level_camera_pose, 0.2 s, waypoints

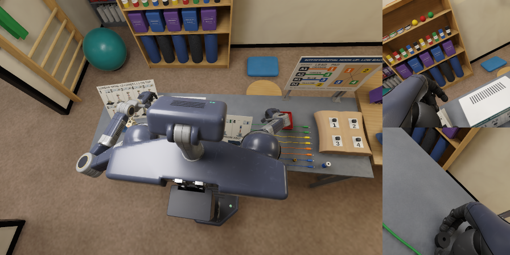R 376 1288 599, 0 100 0, -5 0 100, 27, tips 15 25 124, 24 67 125, 6 67 125, -10 40 66, -21 39 59. L -349 962 596, 28 95 13, -13 17 -98, 30, tips 15 -16 124, 15 -78 125, 7 -43 74, -10 -40 66, -21 -39 59. Base. Camera 1305, -12 91 40, 99 14 0
R594822400500600500495500600027t500500500i500500500m500500500r500500500l500500500 L413740399528595513487517402030t500500500i500500500m500500500r500500500l500500500 B500500500

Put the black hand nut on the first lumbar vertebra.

R594822400500600500495500600020t500503500i500496500m500496500
